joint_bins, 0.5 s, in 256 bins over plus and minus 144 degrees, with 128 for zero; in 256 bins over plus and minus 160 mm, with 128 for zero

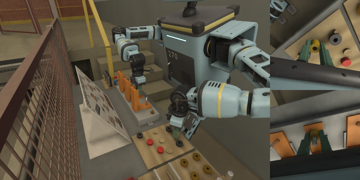R joints 108 17 -106 112 86 -75 95, 359 -21 66, 0 0 -100, -1 100 0, 23. L joints 87 72 -95 131 71 -77 11, 322 316 22, -1 1 -100, 76 65 0, 24. Torso joints 481. Base. Camera 660 674 546, -32 -79 -52, -92 39 -4

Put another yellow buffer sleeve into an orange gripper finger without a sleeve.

128 128 128 128 128 128 128 86 128 128 128 128 128 128 128 0 128 128 128 128
